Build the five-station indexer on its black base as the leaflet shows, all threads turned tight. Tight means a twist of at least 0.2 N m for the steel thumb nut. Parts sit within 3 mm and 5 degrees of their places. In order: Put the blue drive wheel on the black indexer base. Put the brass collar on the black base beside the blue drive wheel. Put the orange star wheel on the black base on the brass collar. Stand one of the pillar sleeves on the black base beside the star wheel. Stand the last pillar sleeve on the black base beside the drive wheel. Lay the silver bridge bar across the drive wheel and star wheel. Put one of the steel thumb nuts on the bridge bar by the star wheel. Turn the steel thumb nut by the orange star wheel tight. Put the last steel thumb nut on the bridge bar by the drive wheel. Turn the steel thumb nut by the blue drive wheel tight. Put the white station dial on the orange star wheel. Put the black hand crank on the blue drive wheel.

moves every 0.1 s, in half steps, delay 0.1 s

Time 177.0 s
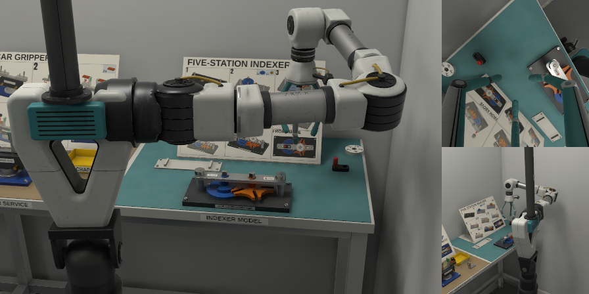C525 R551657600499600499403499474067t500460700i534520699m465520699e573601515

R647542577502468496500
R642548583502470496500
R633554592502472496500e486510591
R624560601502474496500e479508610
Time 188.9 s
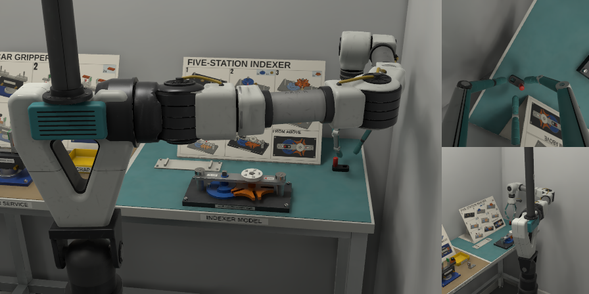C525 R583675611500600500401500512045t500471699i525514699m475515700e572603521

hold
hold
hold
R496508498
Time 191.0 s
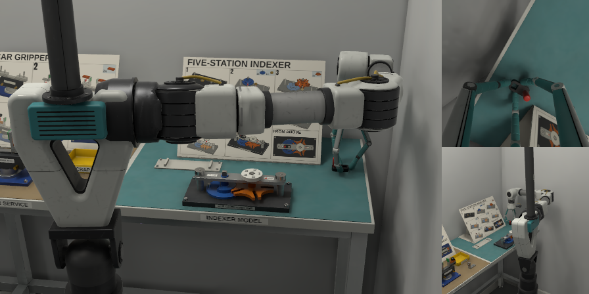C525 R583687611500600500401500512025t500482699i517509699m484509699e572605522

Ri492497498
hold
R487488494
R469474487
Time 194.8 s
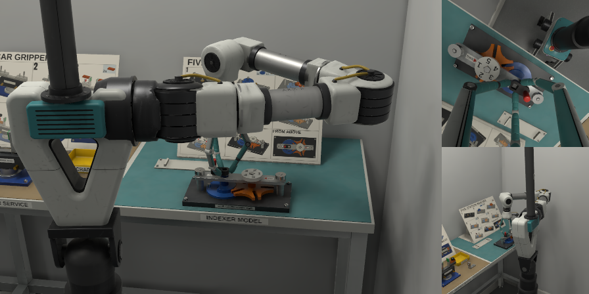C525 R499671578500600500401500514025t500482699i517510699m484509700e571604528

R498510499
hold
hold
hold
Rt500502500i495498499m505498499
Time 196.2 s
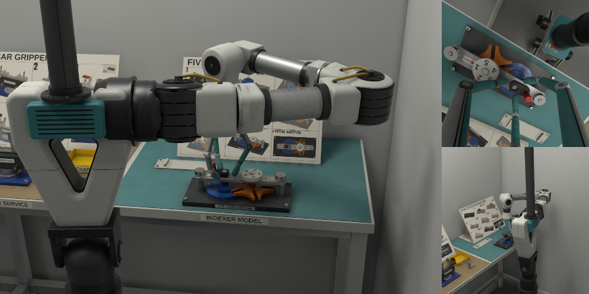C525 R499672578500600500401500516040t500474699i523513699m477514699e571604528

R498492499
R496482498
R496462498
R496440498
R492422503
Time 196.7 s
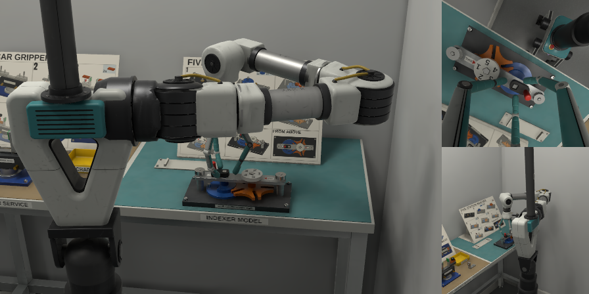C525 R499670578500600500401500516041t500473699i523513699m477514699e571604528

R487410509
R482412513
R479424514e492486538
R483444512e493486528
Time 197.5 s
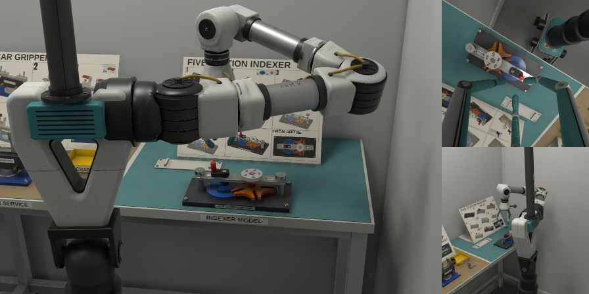C525 R496651581500600500401500516041t500473699i523513699m477514699e569601537

hold
hold
hold
hold
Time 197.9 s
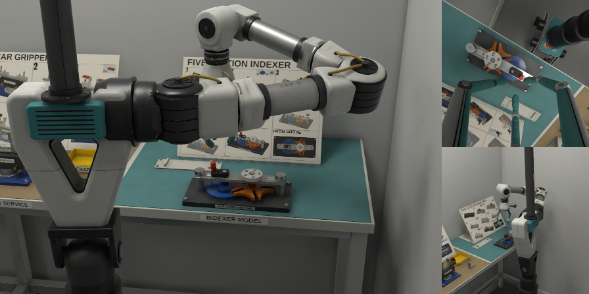C525 R496651581500600500401500516041t500473699i523513699m477514699e569601537

hold
hold
hold
hold
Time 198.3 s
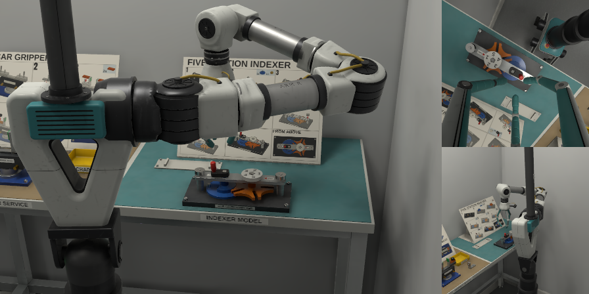C525 R496651581500600500401500516041t500473699i523513699m477514699e569601537

done
